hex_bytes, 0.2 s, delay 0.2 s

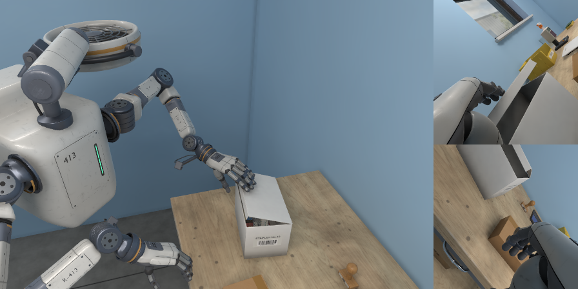R -122 752 498, 19 96 -21, 88 -8 46, 58, tips 15 10 125, 21 84 125, 4 84 125, -12 84 122, -28 86 109. L 65 725 806, 55 77 -32, -51 61 60, 96, tips 15 12 123, 21 -106 124, 4 -107 126, -13 -107 122, -28 -104 102. Camera 891, 0 56 83, 100 0 0

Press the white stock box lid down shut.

80080080080080080064B8008008008008008008008008008008008008008008008418B489F86483B82F000800800800800800800800800800800800800800800800
